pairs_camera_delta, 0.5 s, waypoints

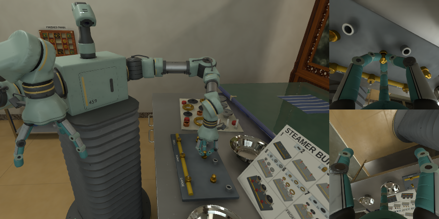R -282 98 509, -2 89 45, 72 -30 62, 142, tips 0 -82 147, 71 41 147, -71 41 147. L 190 201 917, -3 89 45, 85 26 -46, 11, tips 0 12 146, 13 -8 146, -12 -7 145. Base. Camera 641, 2 -89 -45

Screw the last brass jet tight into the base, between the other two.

R: position x=+0 y=+0 z=+0 | L: position x=-1 y=+1 z=-1 rotation rx=-2.1 ry=+69.8 rz=+35.2 grip=-11 thumb thumb_x=+0 thumb_y=-13 thumb_z=-7 index index_x=-18 index_y=+10 index_z=-11 middle middle_x=+17 middle_y=+8 middle_z=-10 | base forward=+0 left=+0 turn_left=+0.0
